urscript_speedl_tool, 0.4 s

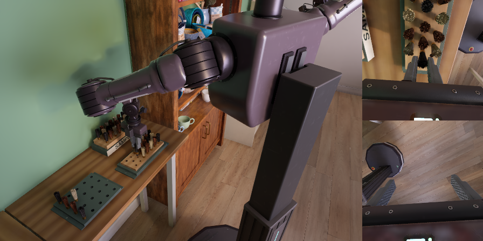R 610 349 1157, 0 100 0, 79 0 61, 110. L -204 733 874, 0 100 0, 87 0 -50, 18. Base. Camera 839, 0 56 83, 100 -1 0

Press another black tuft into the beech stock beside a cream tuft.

speedl(in_tool([0.000, 0.000, 0.000, 0.00, 0.00, 0.00]), a=5) # right
rq_move(0) # right
speedl(in_tool([-0.004, -0.003, 0.008, 0.00, 0.00, 0.00]), a=5) # left
rq_move(255) # left
set_base([0.000, 0.000, 0.000])
